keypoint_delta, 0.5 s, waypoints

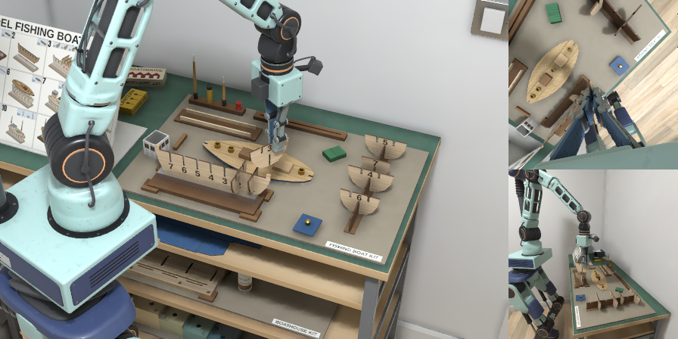R 49 1031 1336, 1 100 0, 57 -1 -82, 3. Camera 2017, 0 64 77, 100 0 0

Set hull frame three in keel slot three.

R415498535497501492502501511
